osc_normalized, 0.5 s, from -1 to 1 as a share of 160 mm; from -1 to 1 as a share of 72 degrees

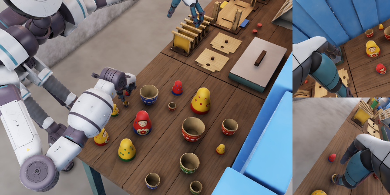R 488 95 67, -2 -2 -100, 7 100 -2, 22, tips 21 29 154, 22 87 155, 9 56 89. L 614 425 341, 0 0 -100, -100 0 0, 119, tips 21 13 152, 30 -130 154, 6 -130 154. Camera 1009 -664 1135, -31 57 -77, 88 48 0

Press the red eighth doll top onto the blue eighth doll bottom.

[-0.144, 0.288, 0.009, 0.016, -0.004, -0.001, 0.63, 0.000, 0.000, 0.000, 0.000, 0.000, 0.000, 0.000, 0.001, 0.013, 0.000, 0.000, 0.000, 0.000, 0.000, 0.000, -1.00, 0.000, 0.000, 0.000, 0.000, 0.000, 0.000, 0.000, 0.000, 0.000]
